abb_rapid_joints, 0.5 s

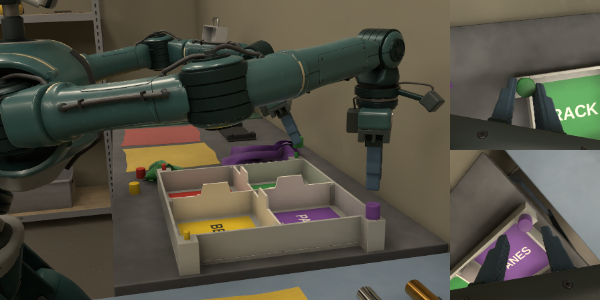R joints 99 31 -92 57 -84 95 -124, 601 -253 125, 0 1 -100, -50 -87 -1, 43. L joints 99 34 -97 86 84 -68 34, 599 138 105, 39 -14 -91, -34 -94 0, 23. Torso joints 306. Base. Camera 203 -1032 401, 18 95 -25, 98 -20 -4
T_ROB_R: MoveAbsJ [98.6,30.7,-92.3,56.9,-84.3,95.3,-123.6], vmax, fine, tool0;
T_ROB_R: g_MoveTo 42.5;
T_ROB_L: MoveAbsJ [99.0,34.4,-97.2,86.1,84.1,-67.6,33.9], vmax, fine, tool0;
T_ROB_L: g_MoveTo 22.7;
Set_torso [305.5];
Set_base [0.0,0.0,0.0];

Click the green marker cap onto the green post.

T_ROB_L: MoveAbsJ [98.9,34.4,-97.2,85.9,84.1,-67.6,33.6], vmax, fine, tool0;
T_ROB_L: g_MoveTo 1.2;
